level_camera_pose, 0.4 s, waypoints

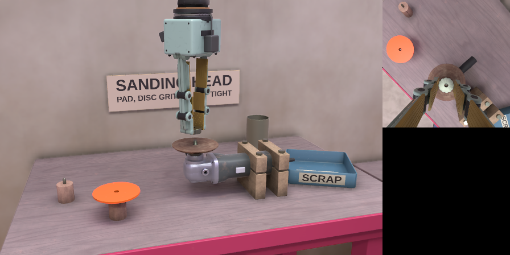R 3 242 913, -1 100 0, 59 0 81, 39. Camera 437, 0 27 96, 100 1 0
R501560478499600500559500581039

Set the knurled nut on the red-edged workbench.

R484564483500600500561500580036
